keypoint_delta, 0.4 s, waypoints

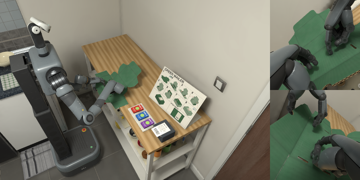R -179 1247 1178, -2 100 7, -34 -8 94, 0, tips 35 78 95, 30 111 120, 6 40 65, -13 37 60. L -307 1220 1246, 24 96 15, -81 28 -51, 67, tips 15 -1 123, 27 -84 125, 6 -85 125, -16 -85 121. Base. Camera 2113, 0 71 70, 100 0 0

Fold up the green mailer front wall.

R498508501502500493502501493t500500500i499493502m500500500r500500500 L550488529442483465430537456t502493501i500497500m500498500r500497500 B500500500
